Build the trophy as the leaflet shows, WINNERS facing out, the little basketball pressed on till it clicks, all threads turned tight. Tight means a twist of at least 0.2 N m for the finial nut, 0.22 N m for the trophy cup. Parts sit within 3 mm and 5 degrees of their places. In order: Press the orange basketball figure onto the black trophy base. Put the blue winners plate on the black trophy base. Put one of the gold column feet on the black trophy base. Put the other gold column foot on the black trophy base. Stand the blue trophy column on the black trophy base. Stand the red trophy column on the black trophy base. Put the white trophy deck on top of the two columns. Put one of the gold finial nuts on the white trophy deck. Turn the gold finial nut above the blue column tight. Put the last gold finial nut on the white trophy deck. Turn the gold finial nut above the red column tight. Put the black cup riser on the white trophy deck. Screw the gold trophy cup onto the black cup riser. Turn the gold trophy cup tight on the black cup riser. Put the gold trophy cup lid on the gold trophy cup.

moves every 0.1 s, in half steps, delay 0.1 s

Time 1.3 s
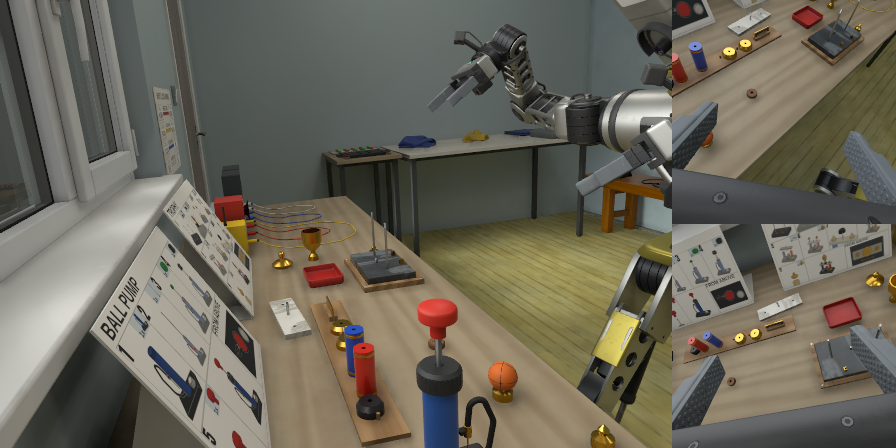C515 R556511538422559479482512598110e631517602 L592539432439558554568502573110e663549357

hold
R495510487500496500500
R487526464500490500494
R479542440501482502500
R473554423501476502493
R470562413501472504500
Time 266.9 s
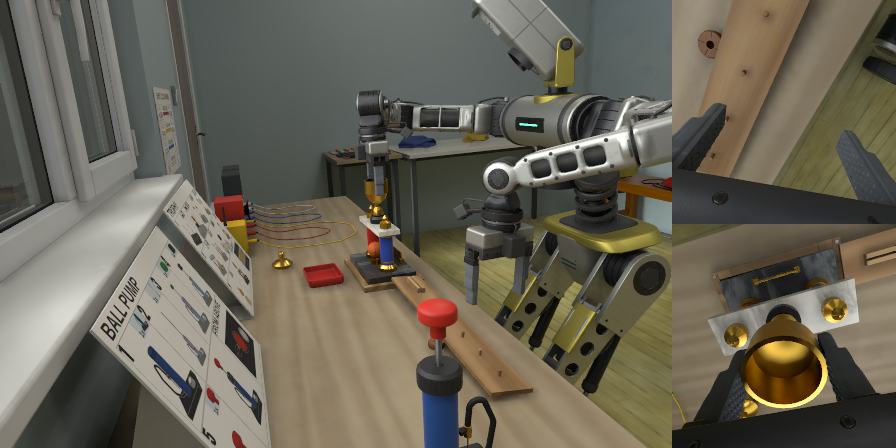C515 R519562558501600500525499403058e543521625 L563594458493600501591506541097e626520421

R500502500498394501500e501498504
R501502502500410500500
R501502502500478500500
R500502500500558500500
R500502500499600498490
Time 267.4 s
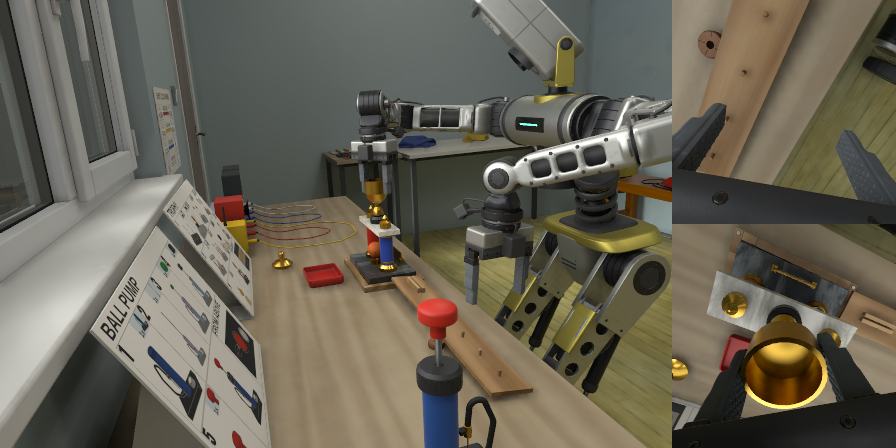C515 R519562558500600499569500428058e543521625 L563594458493600501591506541097e626520421

R500502500499608498490
R500502500499610498490
R500502500500610500500
R500502500500610500500
R500502500499608498500
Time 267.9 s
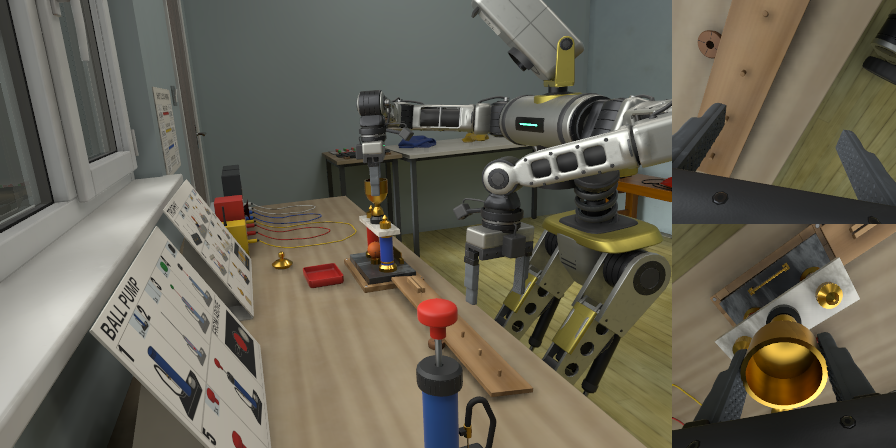C515 R519562558500600500476500403058e543520625 L563594458493600501591506541097e626520421

R500502500499608498500e501494502
R501502502500610500500 Le500506500
R501502502500610500500
R501502502500610500500
R501502502500608500500e501492502
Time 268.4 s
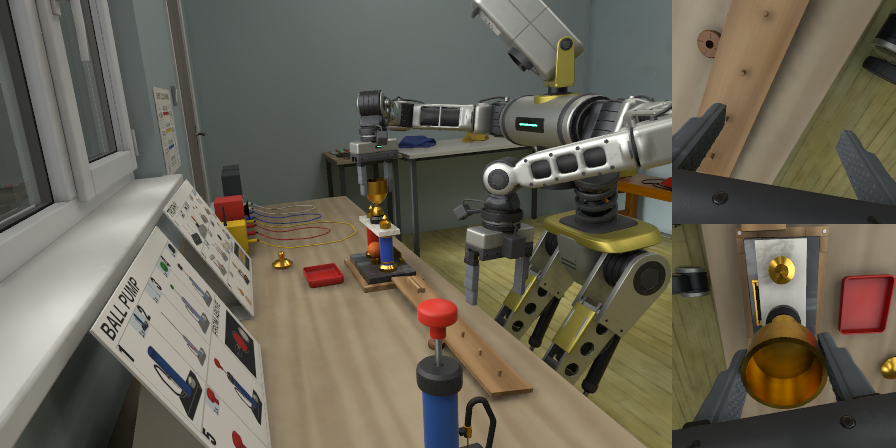C515 R519562558500600500405500469058e544519625 L563594458493600501591506541097e627521421

R501502502499608498500
R501502502499610498500
R501502502499610498500
R501502502499608498500
R503502501499608498500e503488501
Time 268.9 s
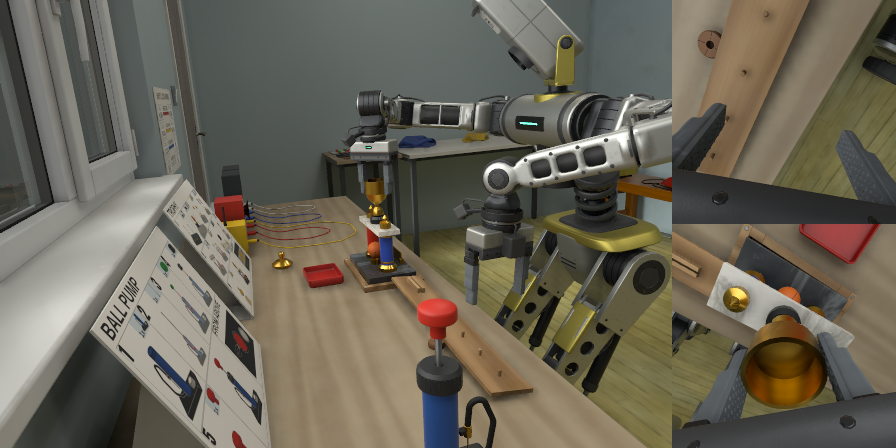C515 R519562558500600500418500557058e544518625 L563594458493600501591506541097e626520421

R503502501499610498500
R503502501499610498500
R503502501499610498500
R503502501499608498500
R502502499499608498500
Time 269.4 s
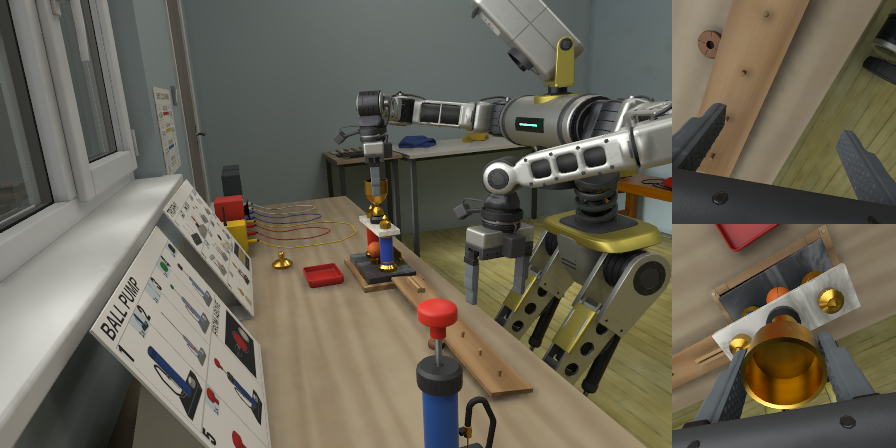C515 R519562558500600500515500599058e544515625 L563594458493600501591506541097e627521421

R502502499499610498500
R502502499500610500500
R502502499500608500500
R502502499500608500500
R502502499500602500500
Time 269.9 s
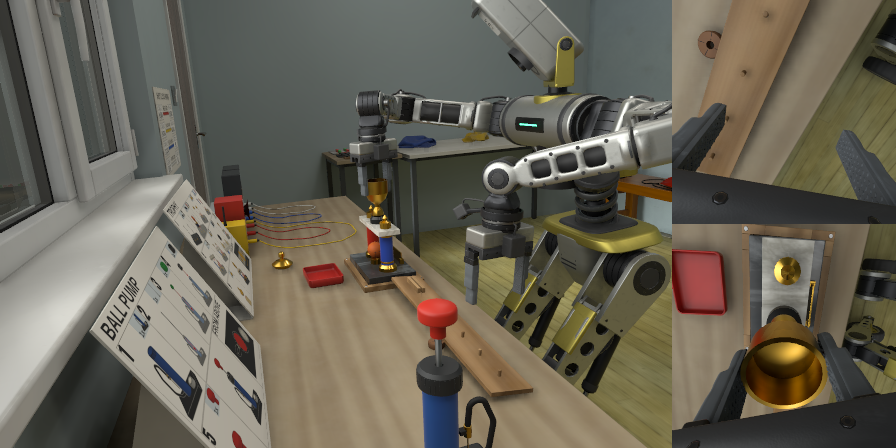C515 R519562558501600500587500549058e544514626 L563594458493600501591506541097e627521421

R500502500500564500500
R500502500500524500500
hold
hold
R500502500500498500510
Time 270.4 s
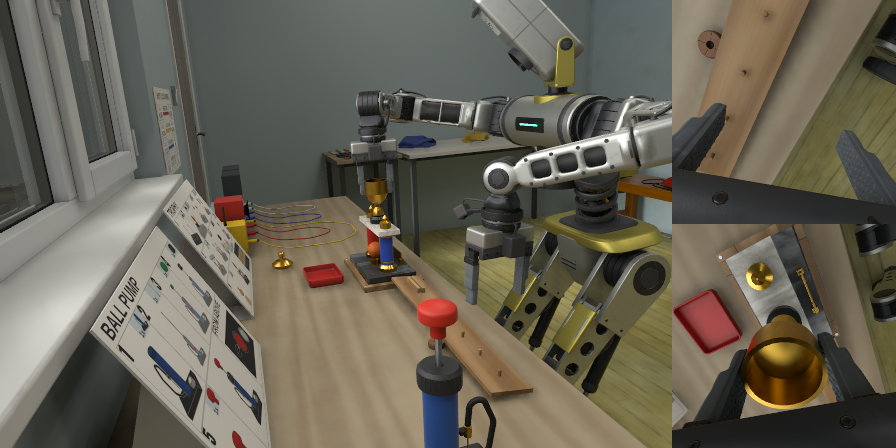C515 R519562558501600500600499501058e545513626 L563594458493600501591506541097e627521421

hold
hold
hold
R500500500498492501500
R500500500498454501500
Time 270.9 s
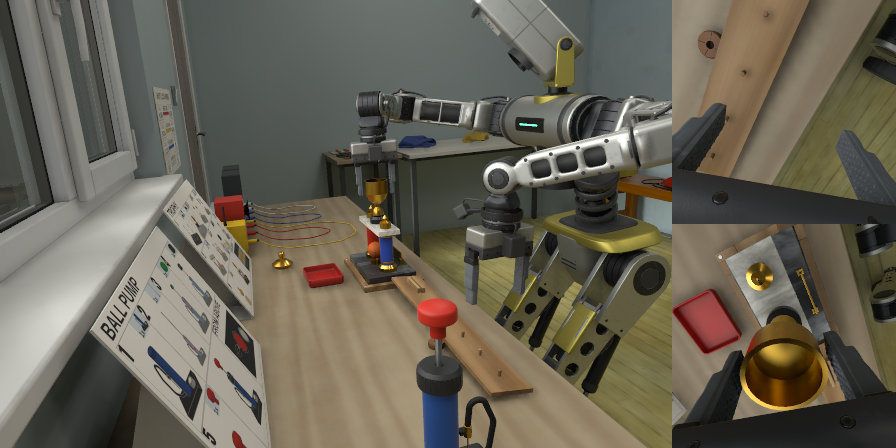C515 R519563558501600500600499502068e544513626 L563594458493600501591506541097e627521421

R500500500500414500500e499500498
R500500500500396500500
R500500500500392500500
R500500500501390502500
R500500500501390502500
